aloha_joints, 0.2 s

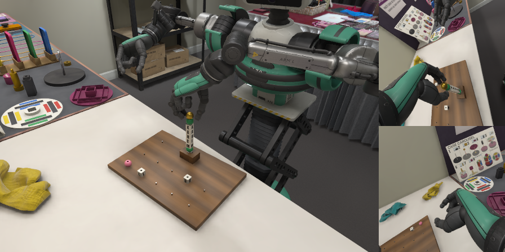R joints 143 90 -121 139 -127 56 -58, 492 -226 216, 54 61 -57, 75 -66 1, 18, tips 15 24 124, 15 70 125, 7 43 75, -10 40 66, -21 39 60. L joints 117 42 -94 101 109 -59 -7, 492 31 168, 1 0 -100, -42 91 0, 26, tips 15 -26 125, 24 -67 125, 6 -67 125, -10 -42 58, -22 -41 52. Torso joints 246. Camera 932 464 557, -58 -58 -57, -70 71 0
[2.034, 0.735, -1.647, 1.763, 1.911, -1.031, -0.117, 0.27, 0.015, -0.026, 0.125, 0.024, -0.067, 0.125, 0.006, -0.067, 0.125, -0.010, -0.042, 0.058, -0.022, -0.041, 0.052, 2.492, 1.573, -2.105, 2.430, -2.211, 0.982, -1.011, 0.18, 0.015, 0.024, 0.124, 0.015, 0.070, 0.125, 0.007, 0.043, 0.075, -0.010, 0.040, 0.066, -0.021, 0.039, 0.060, 0.246]

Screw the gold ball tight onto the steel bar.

[2.178, 0.729, -1.773, 1.901, 1.643, -0.995, 0.521, 0.28, 0.015, -0.026, 0.125, 0.024, -0.068, 0.125, 0.006, -0.067, 0.125, -0.010, -0.041, 0.064, -0.021, -0.040, 0.058, 2.493, 1.573, -2.105, 2.430, -2.211, 0.983, -1.011, 0.19, 0.015, 0.024, 0.124, 0.015, 0.069, 0.125, 0.007, 0.043, 0.075, -0.010, 0.040, 0.065, -0.021, 0.039, 0.060, 0.246]
